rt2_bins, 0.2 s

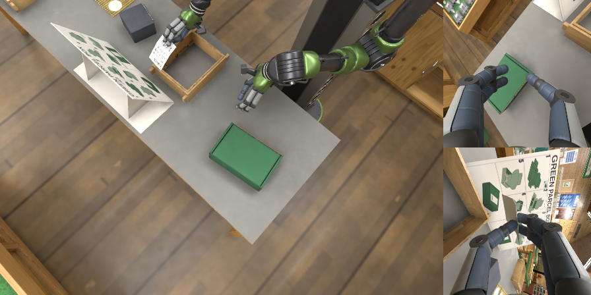R 521 -300 203, 93 4 -37, 37 1 93, 0, tips 0 -8 144, 12 6 146, -12 6 147. L 482 71 261, 59 -5 -81, -59 -71 -38, 29, tips 0 24 146, 12 -23 146, -12 -23 147. Base. Camera 835 339 1167, -21 -19 -96, -78 62 5

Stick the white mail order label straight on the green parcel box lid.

0 129 173 129 129 125 134 254 128 128 128 128 128 128 128 128 128 147 166 120 88 155 176 195 128 128 128 128 128 128 128 128 128 128 128 128
